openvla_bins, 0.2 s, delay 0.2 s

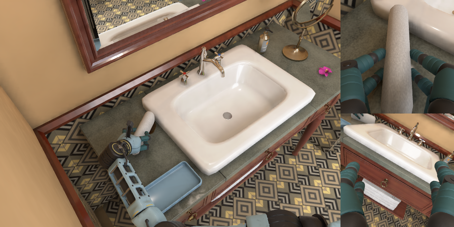R 601 113 877, -77 -32 56, 48 -86 17, 112, tips 19 -66 131, 19 66 131, -19 66 131, -19 -66 131. L -120 88 1055, 28 -21 94, 94 24 -23, 33, tips 18 25 129, 19 -24 130, -19 -25 130, -19 25 130. Camera 919, -3 -63 -78

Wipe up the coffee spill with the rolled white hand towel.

128 128 128 128 128 128 255 128 128 128 128 128 128 128 128 128 128 128 128 135 134 123 128 129 130 41 128 128 128 128 128 128 128 128 128 128 128 128
